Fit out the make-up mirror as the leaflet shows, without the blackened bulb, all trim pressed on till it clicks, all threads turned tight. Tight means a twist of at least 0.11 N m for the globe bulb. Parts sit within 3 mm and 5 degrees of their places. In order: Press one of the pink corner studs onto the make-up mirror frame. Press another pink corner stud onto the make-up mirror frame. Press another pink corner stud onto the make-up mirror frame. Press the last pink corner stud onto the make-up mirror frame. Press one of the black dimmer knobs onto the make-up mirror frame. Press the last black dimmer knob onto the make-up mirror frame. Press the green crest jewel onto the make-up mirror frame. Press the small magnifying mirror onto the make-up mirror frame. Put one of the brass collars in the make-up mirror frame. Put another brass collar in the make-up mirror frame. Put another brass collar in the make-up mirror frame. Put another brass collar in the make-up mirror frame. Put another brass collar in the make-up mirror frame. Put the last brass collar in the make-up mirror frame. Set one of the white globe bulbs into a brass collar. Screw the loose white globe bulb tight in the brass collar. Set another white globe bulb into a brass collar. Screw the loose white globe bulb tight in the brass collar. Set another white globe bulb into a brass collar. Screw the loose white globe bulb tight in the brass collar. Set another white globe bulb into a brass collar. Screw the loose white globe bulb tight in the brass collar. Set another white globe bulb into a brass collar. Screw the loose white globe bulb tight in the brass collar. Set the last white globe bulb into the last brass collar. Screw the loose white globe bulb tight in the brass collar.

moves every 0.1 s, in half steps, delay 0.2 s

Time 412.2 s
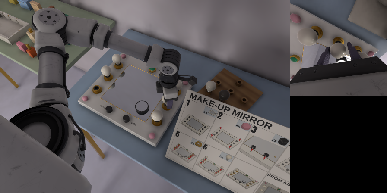C556 R513678362501600499532499405053e428590372

R500500500499386498500
R500500500499386498500
R500500500500386500500
R500500500500386500500
R500500500500388500500
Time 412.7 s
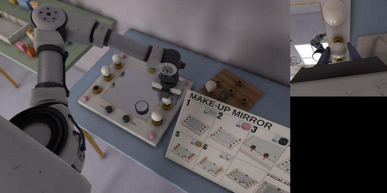C556 R513678362501600500598499480053e429587372

R500500500500398500500
R500498500500436500500
R500500500500476500500
R500500500
hold
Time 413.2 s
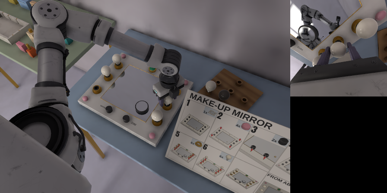C556 R513678362500600501583500555053e430585371

R500500500500500500487
hold
R500500500500504500500
R500500500500516500500
R500500500500530500500
R498500501500552500500
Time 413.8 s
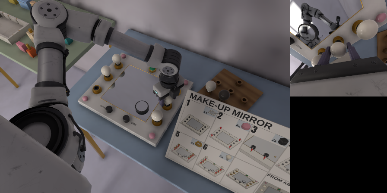C556 R513678362500600501584500555044e430585371

R498500501500572500496e492516503
R500500500500592500500
R500500500500606500500
R500500500500614500500
R501500502501614502500
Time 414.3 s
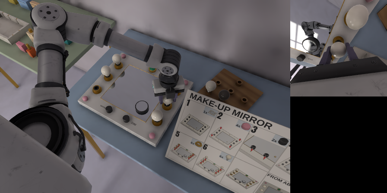C556 R513678362501600500600499496043e429588372

R501500502501614502500
R501500502501614502500
R501500502500614500500
R503500501500614500500
R502500499502608499500
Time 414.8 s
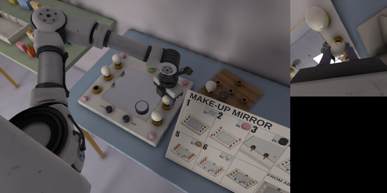C556 R513678362501600499556499417043e428590372

R502500499502594499500
R502500499500556500500
R502500499500522500500
hold
hold
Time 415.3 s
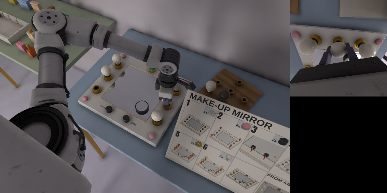C556 R513679362500600499475499403043e427592373

R503500498500498500510
R503500498500494500500
R503500498502484499500
R502500499502470499500
R502500499500446500500
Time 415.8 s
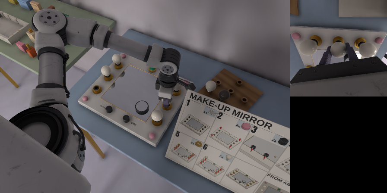C556 R512679362500600499475499403043e428592373

R500500500500426500500
R500500500500406500500
R500500500499394498500
R500500500499388498500
R500500500500386500500
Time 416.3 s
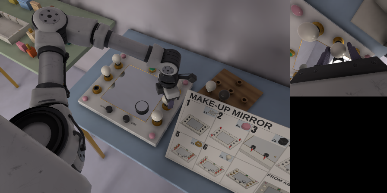C556 R513679362501600500546499411053e428590372

R500500500500386500500e502494499
R500500500500386500500
R500500500500386500500
R500500500500386500500
R500500500499388498500
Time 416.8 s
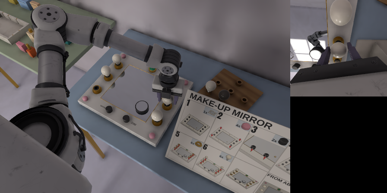C556 R513679362500600500600500495053e429587372

R500500500499396498500
R500500500500434500500
R500500500500474500500
hold
hold
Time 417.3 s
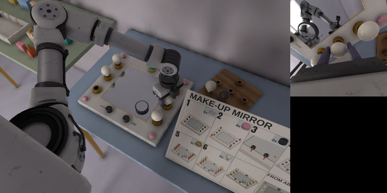C556 R513679362500600500579499561053e430585371

R500500500501502502487
R500500500501506502500
R500500500500516500500
R500500500500530500500
R500500500500550500500
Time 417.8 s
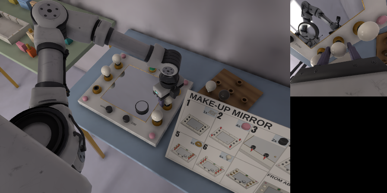C556 R513679362500600501582500557053e430585371

R500500500500572500500
R500500500500592500500
R500500500500606500496
R500500500500614500500
R500500500500614500500
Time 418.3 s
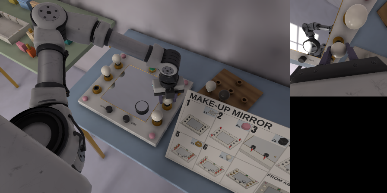C556 R513679362500600500600499501044e429587372

R500500500501614502500
R500500500501614502500
R500500500500614500500
R500500500501614502500
R500500500501614502500
